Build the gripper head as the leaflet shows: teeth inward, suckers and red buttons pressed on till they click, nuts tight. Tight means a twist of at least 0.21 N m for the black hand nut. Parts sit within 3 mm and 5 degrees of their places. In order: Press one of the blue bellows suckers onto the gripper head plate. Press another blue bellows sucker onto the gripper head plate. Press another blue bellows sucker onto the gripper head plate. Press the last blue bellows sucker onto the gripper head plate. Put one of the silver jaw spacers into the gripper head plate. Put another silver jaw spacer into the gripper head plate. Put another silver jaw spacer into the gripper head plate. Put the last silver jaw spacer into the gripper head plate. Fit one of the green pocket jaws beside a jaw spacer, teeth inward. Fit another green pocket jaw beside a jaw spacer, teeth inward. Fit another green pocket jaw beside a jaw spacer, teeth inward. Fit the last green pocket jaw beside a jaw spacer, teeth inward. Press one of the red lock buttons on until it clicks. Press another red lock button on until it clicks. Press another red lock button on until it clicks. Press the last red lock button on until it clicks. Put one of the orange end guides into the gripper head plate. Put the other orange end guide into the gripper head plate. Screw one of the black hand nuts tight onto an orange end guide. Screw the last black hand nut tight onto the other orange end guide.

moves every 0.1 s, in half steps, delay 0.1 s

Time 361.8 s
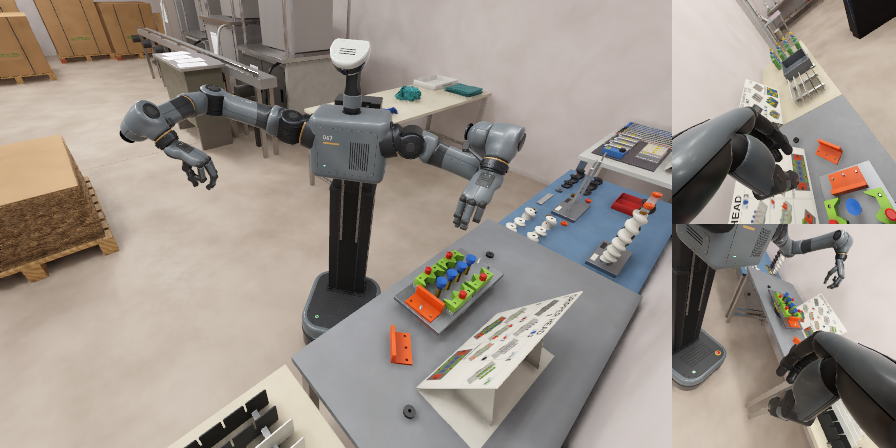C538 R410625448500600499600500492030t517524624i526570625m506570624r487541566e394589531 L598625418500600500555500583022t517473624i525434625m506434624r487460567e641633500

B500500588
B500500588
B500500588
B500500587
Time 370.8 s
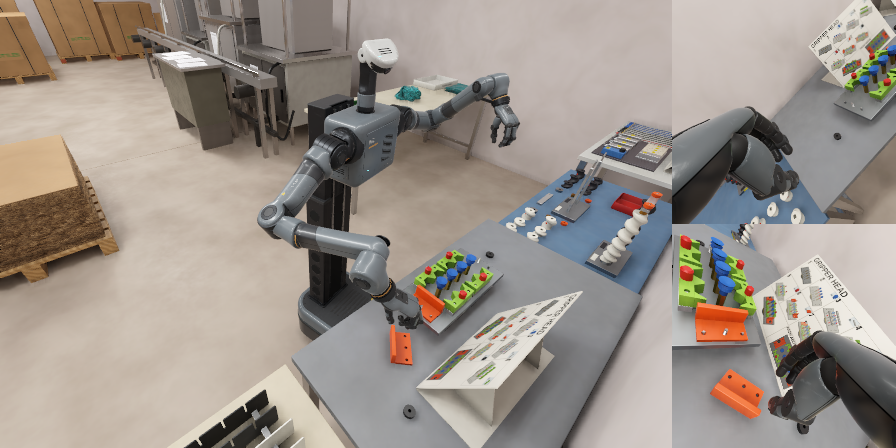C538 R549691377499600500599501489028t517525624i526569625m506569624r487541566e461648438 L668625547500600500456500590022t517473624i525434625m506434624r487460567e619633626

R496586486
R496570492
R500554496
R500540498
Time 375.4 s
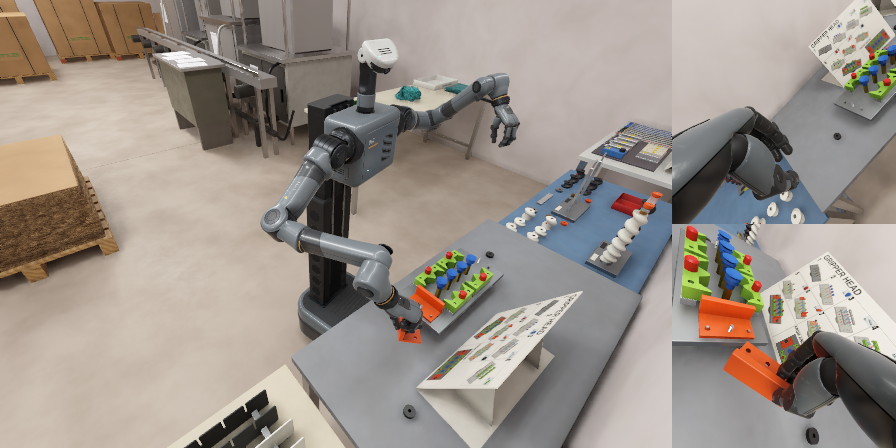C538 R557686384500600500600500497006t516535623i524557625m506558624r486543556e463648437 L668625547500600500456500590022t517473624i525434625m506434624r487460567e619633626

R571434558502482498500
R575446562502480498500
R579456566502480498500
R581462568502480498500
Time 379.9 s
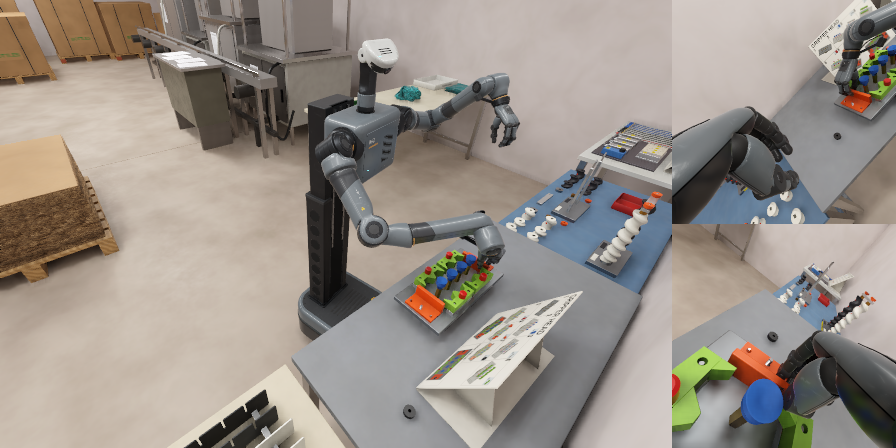C538 R639703452501600506576495564006t517535623i524557625m506557624r486543556e534656438 L668625547500600500456500590022t517473624i525434625m506434624r487460567e619633626

hold
Rt503516495i499490497m500493497
Rt500499500i500499500m500499500
Ri500501500m500501500
Rt500499500i500501500m500502500
Rt500499499i500502499m500502499
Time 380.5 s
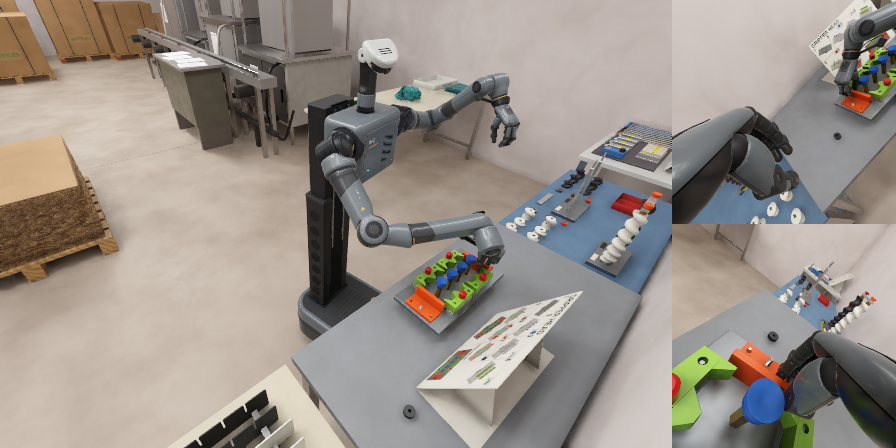C538 R639703452501600506576495564010t517533624i525560626m506559625r486543556e534656438 L668625547500600500456500590022t517473624i525434625m506434624r487460567e619633626

R500502500t500498500i500502500m500502500
Rt500493500i501509500m500508500r500499504
Ri501507499m500507500r500498506
Rt500496500i500504499m500504500r500498508
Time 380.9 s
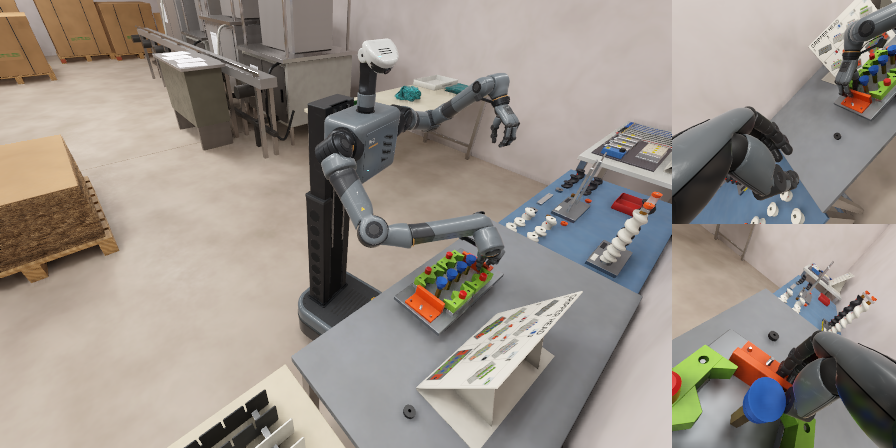C538 R639703452501600506576495564022t517528624i525566625m506566624r487541560e534656438 L668625547500600500456500590022t517473624i525434625m506434624r487460567e619633626

hold
R500484500r500500504
R500460502
R496436494500502500500
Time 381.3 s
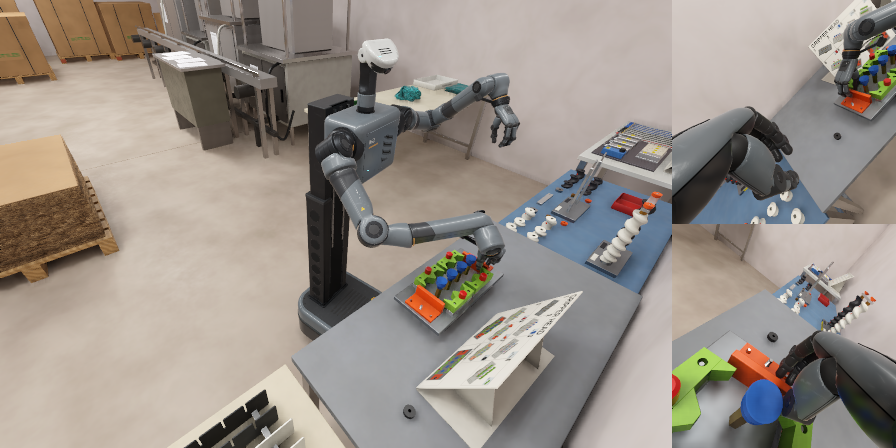C538 R639697452501600506576495564023t517527623i525567625m506566624r487541566e534655438 L668625547500600500456500590022t517473624i525434625m506434624r487460567e619633626

R486420482500506500500r500500501
R471420461498514500500
R453432441498524500500
R442446423500530502500
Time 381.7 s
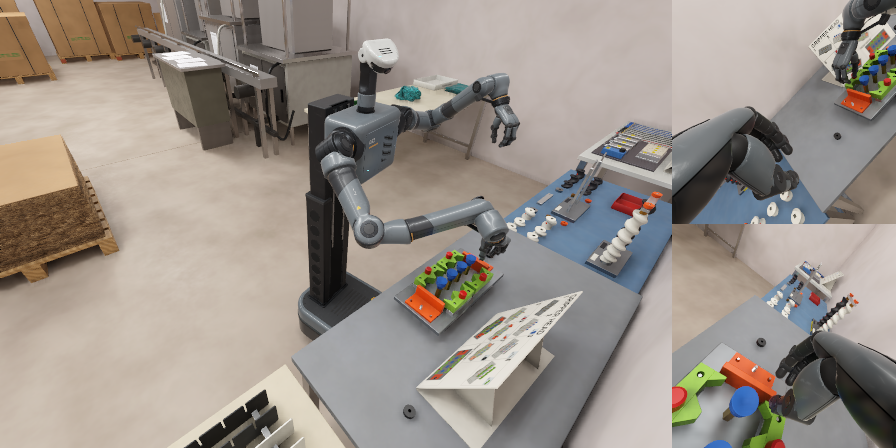C538 R632682442502600505584496553023t517527623i525567625m506566624r487540567e527652432 L668626547500600500456500590022t517473624i525434625m506434624r487460567e619633626

R436456417500532502500
R436464415500534500500
R438470415498534500500
R438474415498534502500
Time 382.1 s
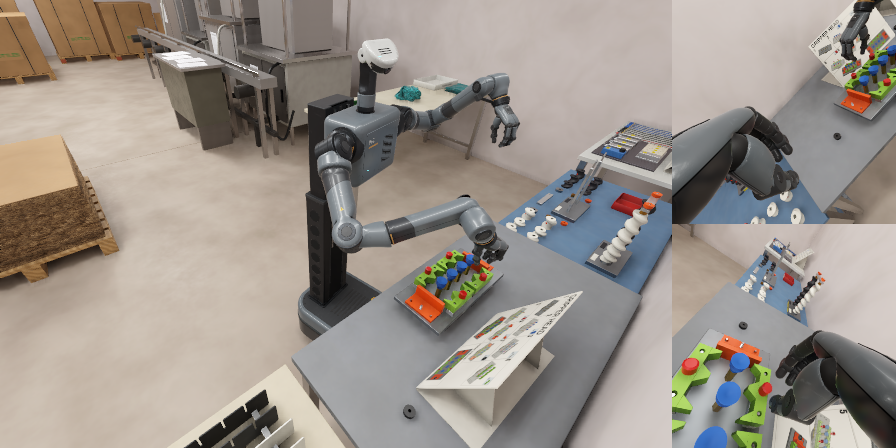C538 R618674423503600503595496531023t517527623i525567625m506566624r487540567e512651426 L668625547500600500456500590022t517473624i525434625m506434624r487460567e619633626

R438476415500534502500
R436480415500534502500
R434482413498534502500
R434486413498534502500
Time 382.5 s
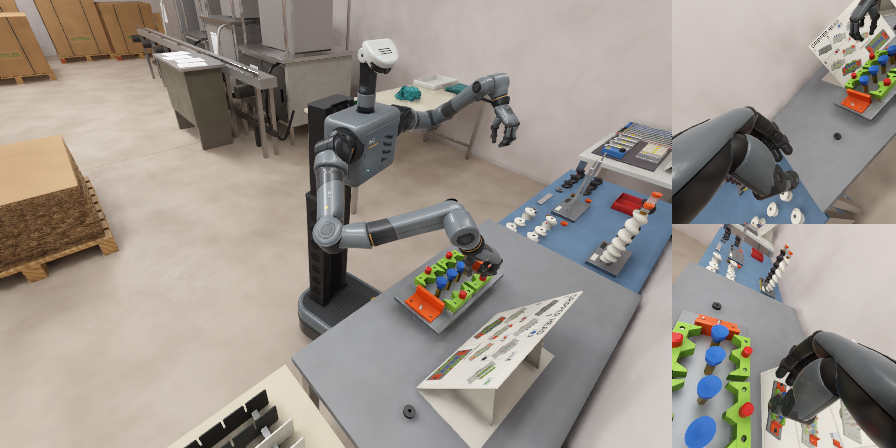C538 R606670407503600502600497508023t517527623i525567625m506566624r487540567e499648424 L668625547500600500456500590022t517473624i525434625m506434624r487460567e619633626

R434490411498536502500
R434494411498536502500
R434496413498534502500
R434500413500534502500
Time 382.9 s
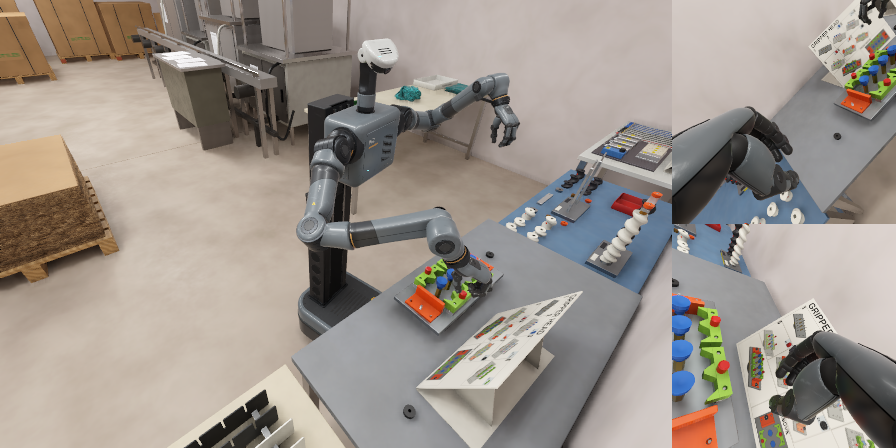C538 R592669388502600501598498482023t517527623i525567625m506566624r487540567e488645424 L668625547500600500456500590022t517473624i525434625m506434624r487460567e619633626

R434504411500536502500
R436510411498536502500
R436516413498534502500
R436522415498534502500
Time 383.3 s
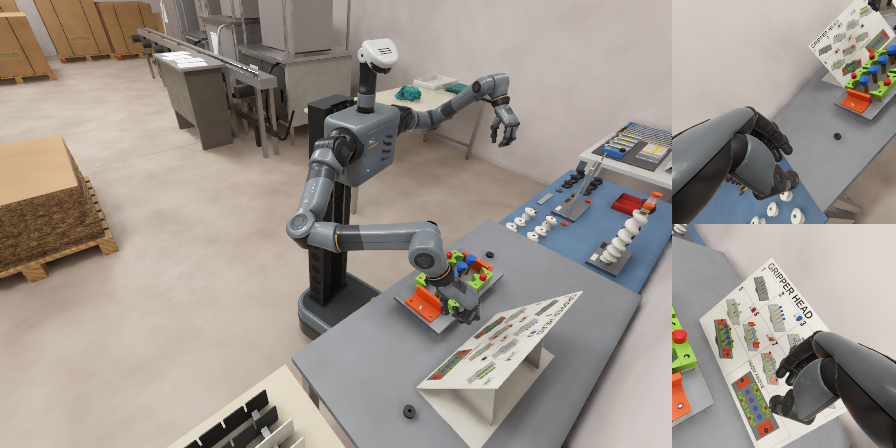C538 R578671369501600500590499457023t517527623i525567625m506566624r487540567e482644425 L668625547500600500456500590022t517473624i525434625m506434624r487460567e619633626

R436528415498534502500
R438536417498534500500
R442546419498532500500
R446560427500530502500
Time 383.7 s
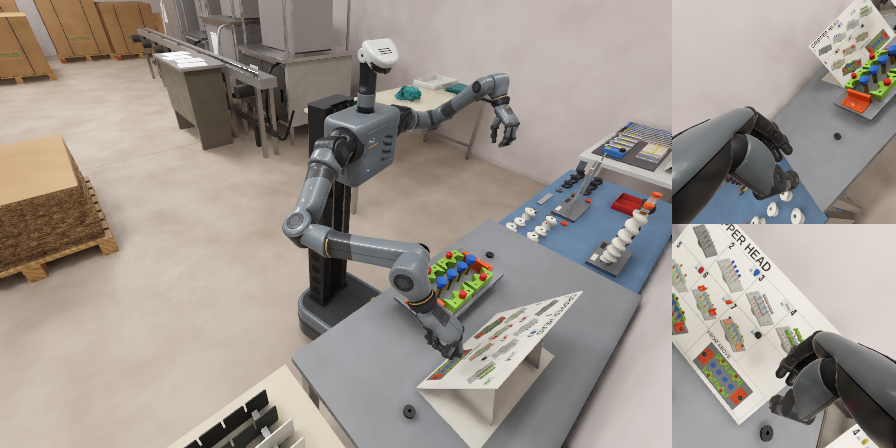C538 R565678350501600499577499436023t517527623i525567625m506566624r487540567e481644426 L668625547500600500456500590022t517473624i525434625m506434624r487460567e619633626

R451572435500526502500
R461584445498522502500
R471596459498516502500
R483594474498510500500
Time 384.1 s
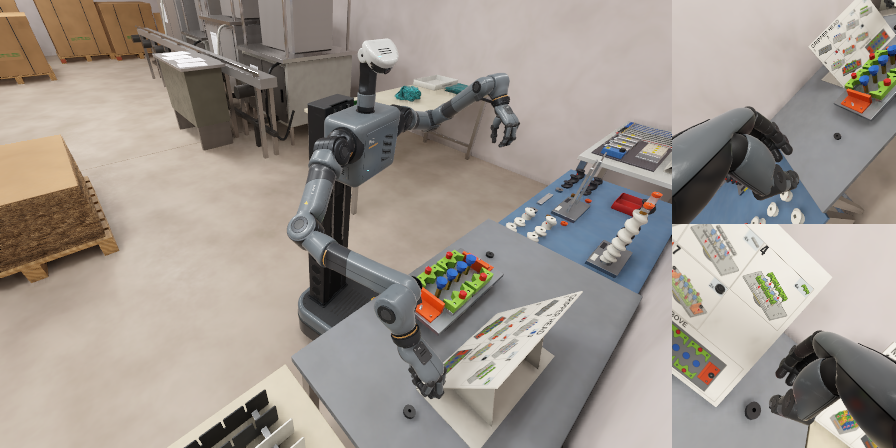C538 R555698337499600500565500424023t517527623i525567625m506566624r487540567e485649427 L668625547500600500456500590022t517473624i525434625m506434624r487460567e619633626

R492584488
R498570496498502500500
R502554500
R502534500
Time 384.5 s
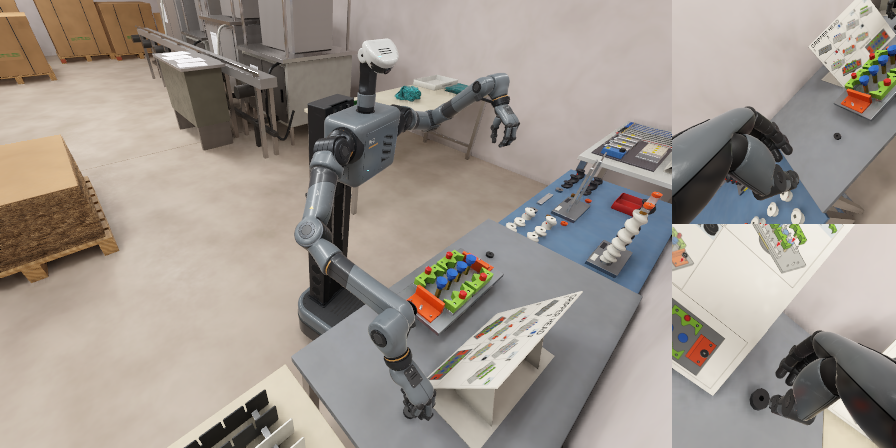C538 R555711336499600499563500423023t517527623i525567625m506566624r487540567e489653429 L668625547500600500456500590022t517473624i525434625m506434624r487460567e619633626

R500516500500500500500
hold
hold
hold
R500514506t500494500i501506500m500506500
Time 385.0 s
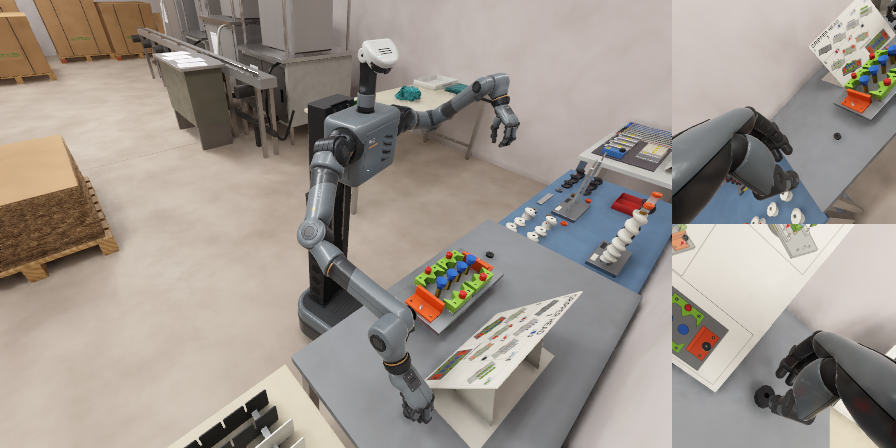C538 R555713336499600499563500423023t517527623i525567625m506566624r487540567e490653429 L668625547500600500456500590022t517473624i525434625m506434624r487460567e619633626

R498530508t500489500i501511500m500512500
R498540506
R498538502
R500530500t500497500
